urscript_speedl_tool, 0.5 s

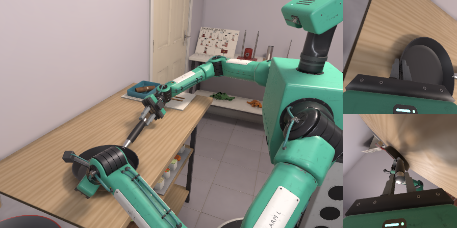R -91 515 961, -37 24 -90, 58 81 -2, 26. L -239 558 609, -49 74 46, 37 -30 88, 6. Base. Camera 588, 2 45 89, 100 -5 0

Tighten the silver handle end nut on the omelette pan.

speedl(in_tool([0.001, 0.001, 0.001, -0.01, -0.01, -1.08]), a=5) # right
rq_move(172) # right
speedl(in_tool([0.000, 0.000, 0.000, 0.00, 0.00, 0.00]), a=5) # left
rq_move(255) # left
set_base([0.000, 0.000, 0.000])
